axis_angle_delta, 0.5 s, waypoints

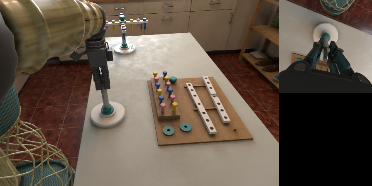R 538 -2 164, 0 0 -100, -4 100 0, 19. Base. Camera 624 -602 573, 6 78 -62, 99 -10 -2

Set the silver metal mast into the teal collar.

position: 0.0 0.1 0.0; rotation: 0.01 0.00 -1.00 59.4; gripper: 0.0
base: 0.0 0.0 0.0
